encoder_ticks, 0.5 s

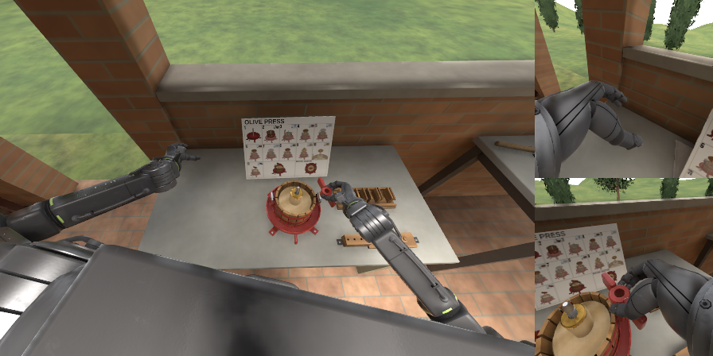R joints 1 40 -33 126 3 -56 95, 457 -125 239, 30 59 -75, 89 -45 0, 29, tips 13 17 105, 20 59 105, 5 59 105, -9 35 47, -18 35 43. L joints -6 72 -23 121 -5 -55 146, 496 381 282, 69 -29 -66, -44 -90 -7, 63, tips 13 -2 104, 20 -76 105, 6 -77 105, -8 -34 56, -18 -33 50. Torso joints 876. Base. Camera 122 15 774, 54 11 -83, 20 -98 0
2064,2503,1674,3484,2085,1412,3124,29,13,17,105,20,59,105,5,59,105,-9,35,47,-18,35,43,1980,2864,1789,3420,1986,1417,3711,63,13,-2,104,20,-76,105,6,-77,105,-8,-34,56,-18,-33,50,876,0,0,2048

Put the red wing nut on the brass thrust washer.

2204,2385,1563,3456,2124,1325,3040,15,15,47,94,18,43,100,4,44,99,-9,35,47,-18,35,43,1977,2865,1790,3422,1984,1416,3714,62,13,-2,104,20,-76,105,5,-77,105,-8,-34,55,-18,-33,50,876,0,0,2048
